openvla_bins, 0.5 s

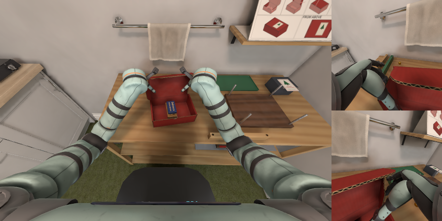R 123 -134 574, -39 17 91, 72 -56 41, 74, tips 10 -22 98, 18 88 105, 4 43 102. L -96 -129 569, 39 17 91, 72 56 -41, 80, tips 9 23 97, 20 -102 98, 5 -37 100. Base. Head 0 50. Camera 584, 0 -58 -82

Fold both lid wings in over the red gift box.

128 128 128 128 128 128 223 128 129 129 128 128 129 128 123 126 128 128 128 128 128 128 255 128 128 128 128 128 128 128 118 132 128 128 128 128 128
